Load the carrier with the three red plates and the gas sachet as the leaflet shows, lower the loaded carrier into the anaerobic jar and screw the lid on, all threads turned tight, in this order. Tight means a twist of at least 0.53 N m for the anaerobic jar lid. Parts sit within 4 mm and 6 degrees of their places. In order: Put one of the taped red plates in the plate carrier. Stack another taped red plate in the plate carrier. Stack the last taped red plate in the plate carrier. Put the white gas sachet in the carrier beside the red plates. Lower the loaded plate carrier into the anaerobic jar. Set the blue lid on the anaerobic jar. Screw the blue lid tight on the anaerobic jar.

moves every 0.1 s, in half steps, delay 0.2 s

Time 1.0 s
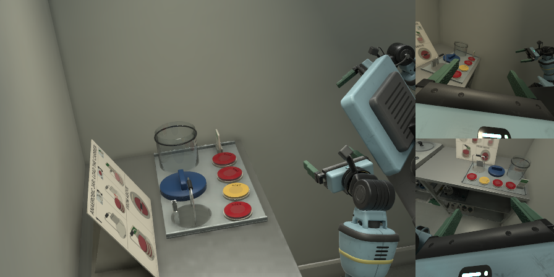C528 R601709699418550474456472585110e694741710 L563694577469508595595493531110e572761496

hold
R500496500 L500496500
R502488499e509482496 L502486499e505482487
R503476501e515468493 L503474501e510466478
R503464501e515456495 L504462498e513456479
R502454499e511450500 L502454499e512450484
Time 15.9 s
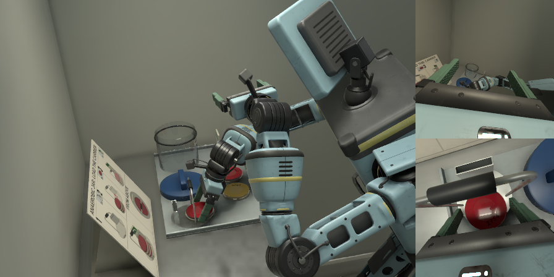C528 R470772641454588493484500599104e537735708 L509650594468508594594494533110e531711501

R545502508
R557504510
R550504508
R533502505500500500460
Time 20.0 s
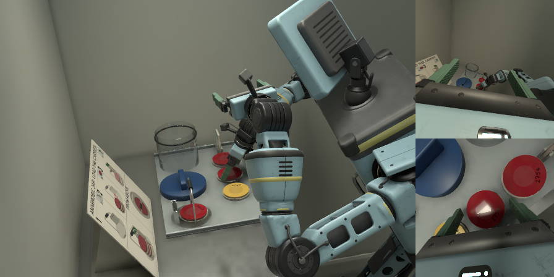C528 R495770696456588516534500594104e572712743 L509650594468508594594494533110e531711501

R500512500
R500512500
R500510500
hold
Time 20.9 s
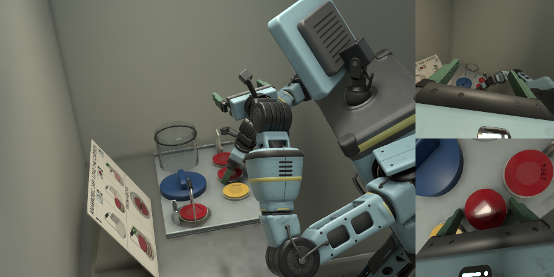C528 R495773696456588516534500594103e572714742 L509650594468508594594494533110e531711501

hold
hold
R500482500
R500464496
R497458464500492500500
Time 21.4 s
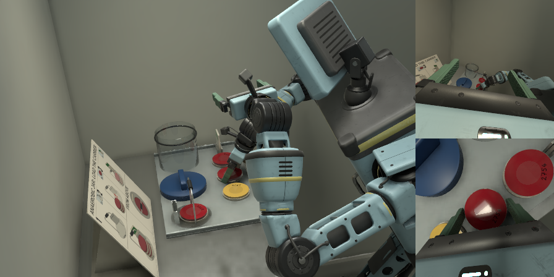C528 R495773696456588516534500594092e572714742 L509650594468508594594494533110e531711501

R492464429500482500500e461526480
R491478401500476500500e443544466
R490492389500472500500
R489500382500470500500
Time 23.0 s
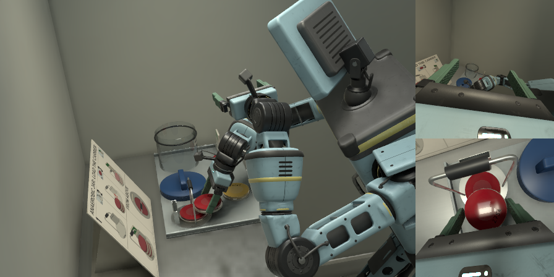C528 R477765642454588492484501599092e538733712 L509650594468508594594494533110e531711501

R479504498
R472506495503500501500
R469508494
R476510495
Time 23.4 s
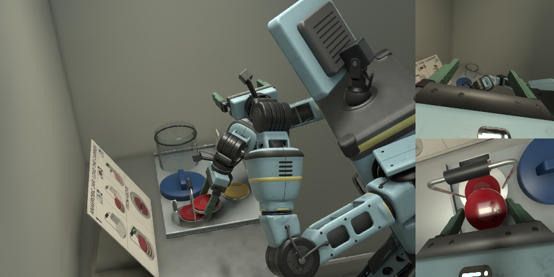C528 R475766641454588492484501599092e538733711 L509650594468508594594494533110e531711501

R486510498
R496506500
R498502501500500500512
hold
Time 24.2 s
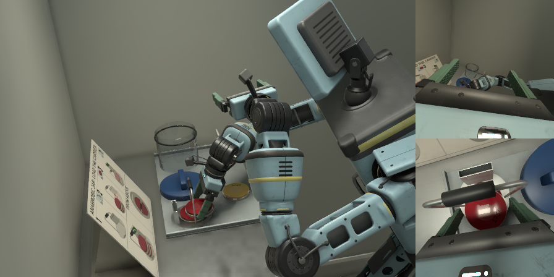C528 R470768641454588493484499599104e536734708 L509650594468508594594494533110e531711501

R512498501
R526498504
R545498508498500501500
R559500509
R552502508
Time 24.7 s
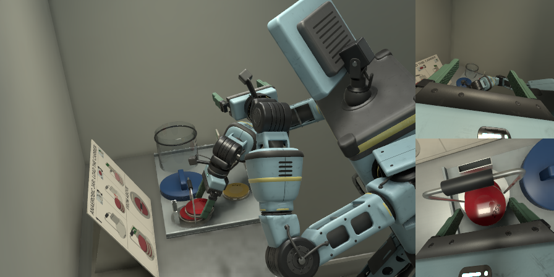C528 R473768641453588493484500599104e537734709 L509650594468508594594494533110e531711501

R533504505499500498460
R512504501501500497460
R496502500502500499460
R486500498500500500471
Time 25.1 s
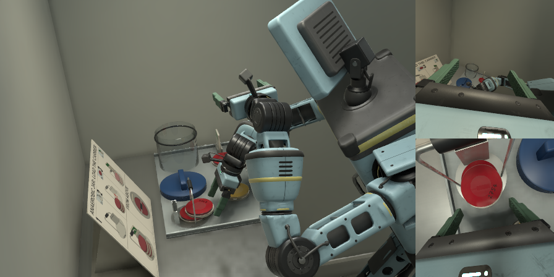C528 R483768643453588492484500599096e542735714 L509650594468508594594494533110e531711501

R481500497
R479500496
R479500496
R481500497
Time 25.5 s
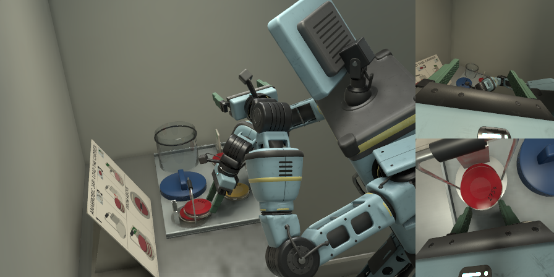C528 R480769642454588493484500599060e541735713 L509650594468508594594494533110e531711501

R488500497
R495500498
hold
hold
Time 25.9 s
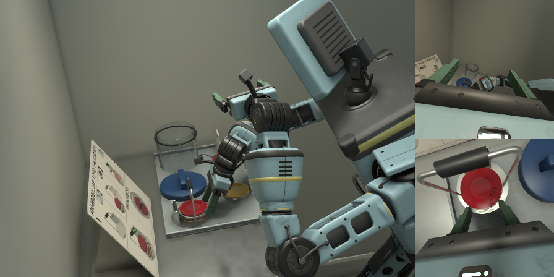C528 R476769641454588493484500599060e539735711 L509650594468508594594494533110e531711501

R515494504500502500540
R531488510500504500540
R549482531500510500540
R556482556500516500500
R540486585500518500500e552470567
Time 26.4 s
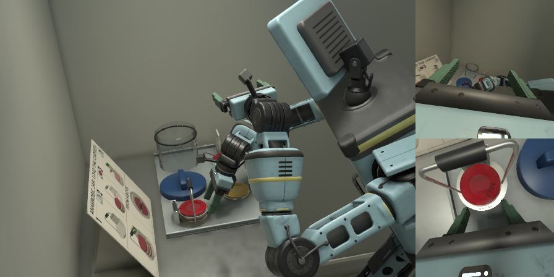C528 R479767642453588493486500599078e540734713 L509650594468508594594494533110e531711501

R520496603500518500500e560458574
R508500610500518500500
R506502611500518500500
R504498612500518500500
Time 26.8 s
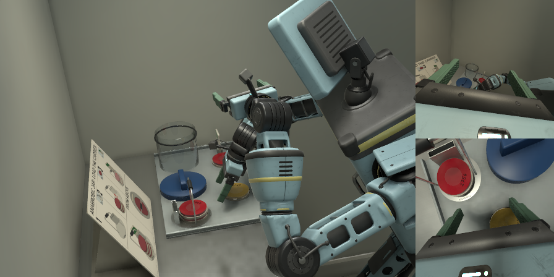C528 R487764656452588498496500600103e550729726 L509650594468508594594494533110e531711501

R505498614500520500500
R505500614500520500500
R504502612500518500500
R504500612501518502500
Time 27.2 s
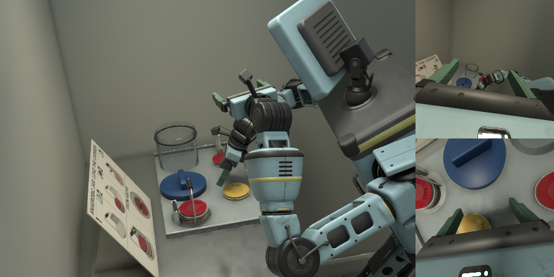C528 R489764683453588506512500599103e565718739 L509650594468508594594494533110e531711501

R506500611501518502500
R507502609500518500500
R506508601502516499500
R503514575502512499500
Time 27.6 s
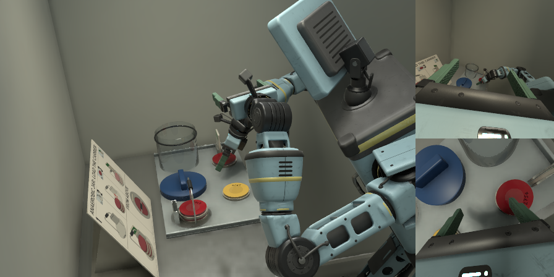C528 R490764707453588512525500597103e577704745 L509650594468508594594494533110e531711501

R503516547500506500500
R501510522
R501504506
hold
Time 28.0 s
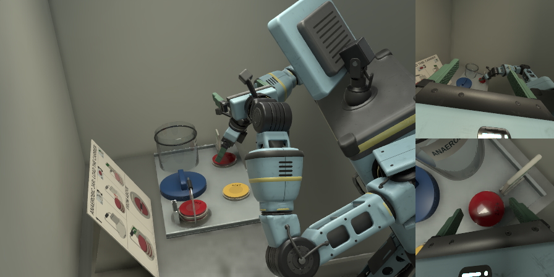C528 R491767724455588516534500594103e582696747 L509650594468508594594494533110e531711501

hold
hold
R500504496
R499508494
R499510492
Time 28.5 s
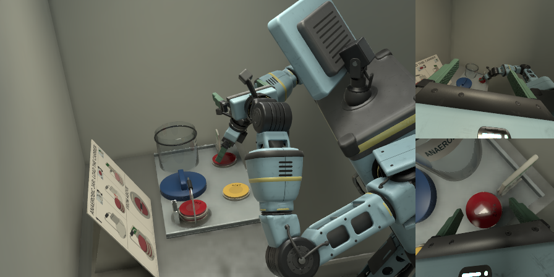C528 R491767725455588516534500594103e582696747 L509650594468508594594494533110e531711501

R499510494
R500510496
R499510498
R500512500
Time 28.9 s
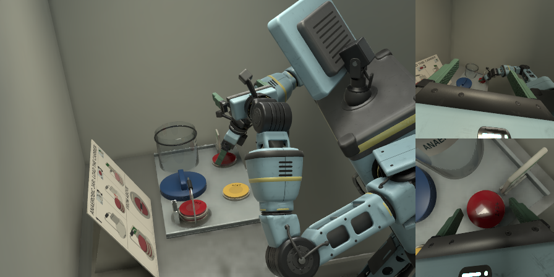C528 R491770723455588516534500594103e581698747 L509650594468508594594494533110e531711501

R500512500
R500512500
R500512500
hold
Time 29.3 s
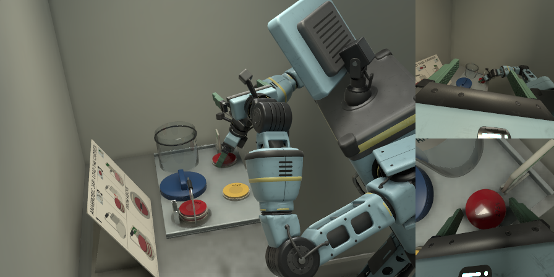C528 R491772723455588516534500594103e581699747 L509650594468508594594494533110e531711501

hold
R500498500500500500484
hold
hold
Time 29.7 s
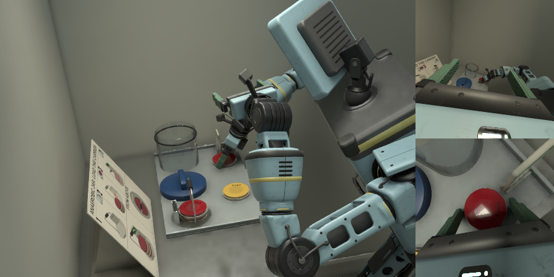C528 R491773723455588516534500594103e581700747 L509650594468508594594494533110e531711501

hold
hold
R500500500500500500495
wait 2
R500484500
R498468496
R500448480500498500500
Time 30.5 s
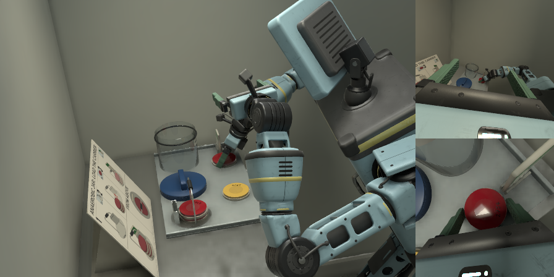C528 R491773723455588516534500594092e581700747 L509650594468508594594494533110e531711501

R500442461500494500500
R499460430500488500500
R499488404500484500500
R497500392500482500500e459558486
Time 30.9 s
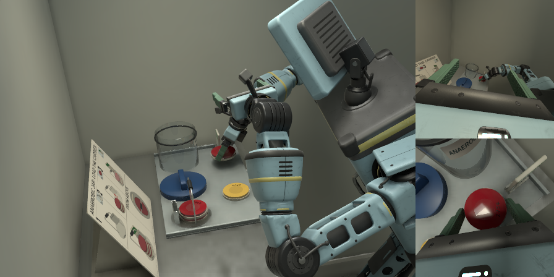C528 R491762717454588515531500595092e581697747 L509650594468508594594494533110e531711501

R498500389500482500500e452558480
R498500389500482500500e447560475
R501502390500482500500
R501502390500482500500
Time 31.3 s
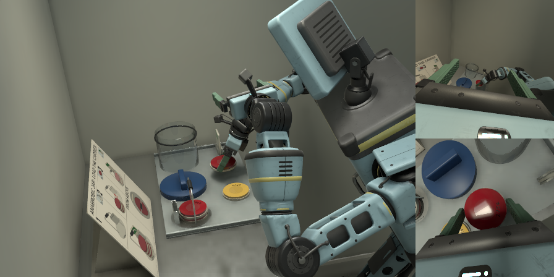C528 R491762694452588509518500598092e573708744 L509650594468508594594494533110e531711501

R499500391500482500500
R499500391500482500500
R500500393500482500500
R496498392500482500500e436540435
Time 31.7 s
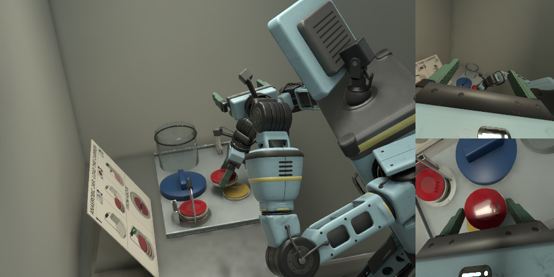C528 R491762673452588503507500600092e560722735 L509650594468508594594494533110e531711501

R486500396500482500500e437532432
R460500415500482500500e443522436
R440502439498484501500e452510447
R441500467498490501500
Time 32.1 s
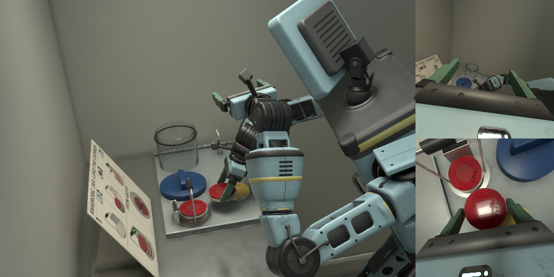C528 R488762648452588496491499600092e546731721 L509650594468508594594494533110e531711501

R458500488498494501500
R477498497
hold
hold
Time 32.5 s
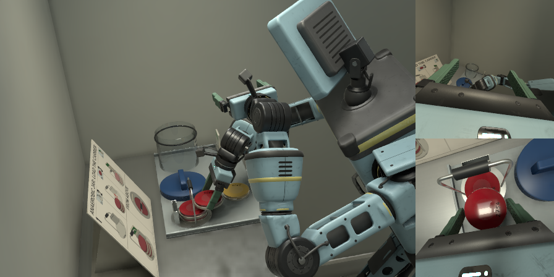C528 R478762642452588493485500599092e538733712 L509650594468508594594494533110e531711501

hold
R491502500502500499500
R481504497
R472504495
R470506496
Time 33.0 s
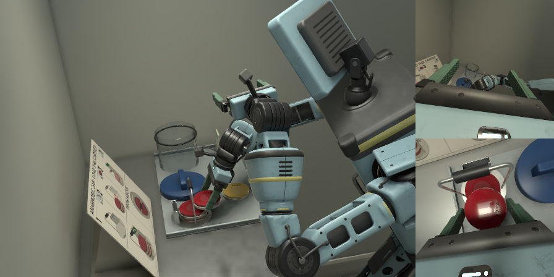C528 R476762642452588492484500599092e538732712 L509650594468508594594494533110e531711501

R477510497
R486512498
hold
R499502498500500500512
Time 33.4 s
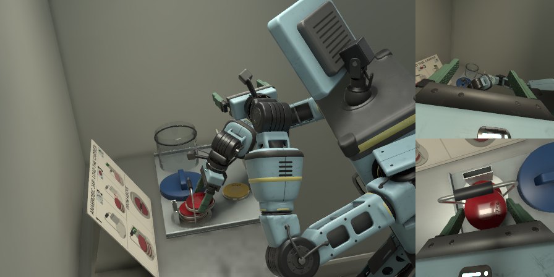C528 R471764641453588493484500599092e536733709 L509650594468508594594494533110e531711501

R500500500
hold
hold
hold
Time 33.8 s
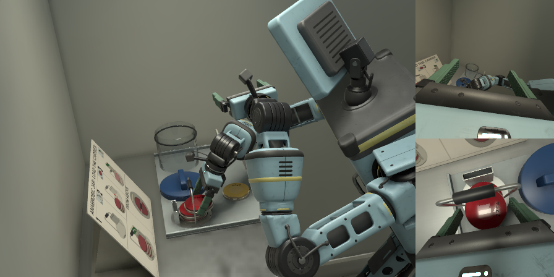C528 R470765640452588493484500599104e535733708 L509650594468508594594494533110e531711501

hold
R512498501
R526498504
R545498508
R557500510
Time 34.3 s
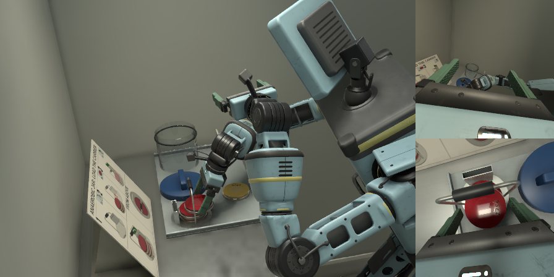C528 R471764641452588493484500599104e536733709 L509650594468508594594494533110e531711501

R550502508
R533504505500500500460
R512502501500500500460
R496502500500500500460
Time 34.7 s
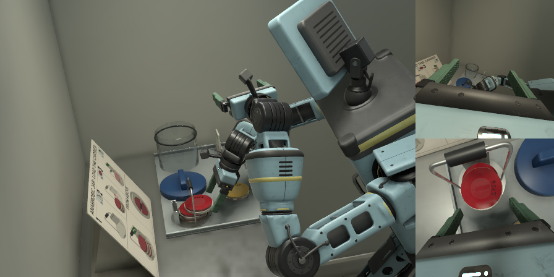C528 R482764643452588493484500599104e540734714 L509650594468508594594494533110e531711501

R484500498
R479500498
R479498496
R479500496
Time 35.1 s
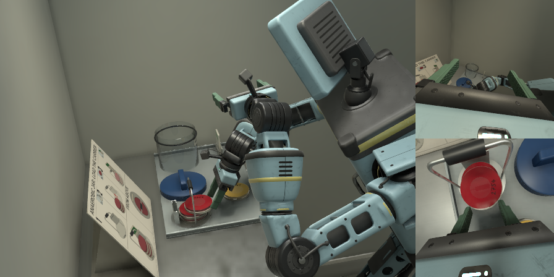C528 R481765642452587493484500599059e541734714 L509650594468508594594494533110e531711501

R483500497
R488500497
hold
R497500499
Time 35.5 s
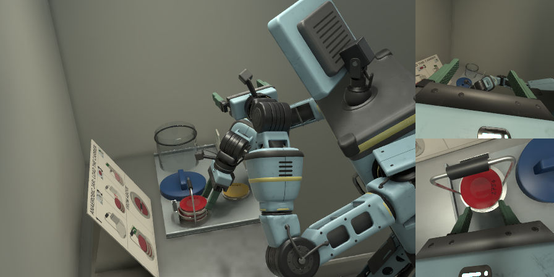C528 R477765642452588493484500599060e539734712 L509650594468508594594494533110e531711501

hold
hold
R514492502500500500516
R532484508
R557470519
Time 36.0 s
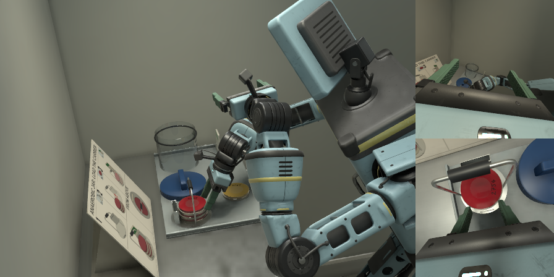C528 R476765641452588493484500599060e538734711 L509650594468508594594494533110e531711501

R570462534
R554466566
R526476593
R507482609501500497500e570436583
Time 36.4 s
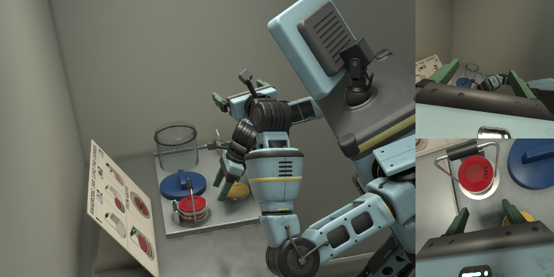C528 R488758647452587492484500599076e543732718 L509650594468508594594494533110e531711501

R499486610
R495484612499498498500
R497486611
R495486612
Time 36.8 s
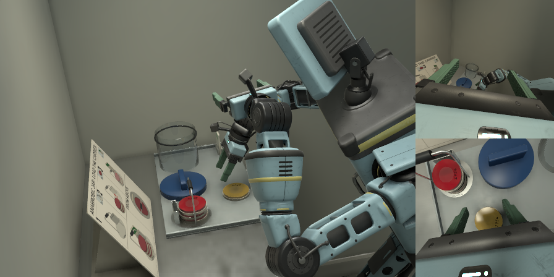C528 R490754667453588493484499599076e557719734 L509650594468508594594494533110e531711501

R494486610
R494486610501500497500
R496486609
R496486609
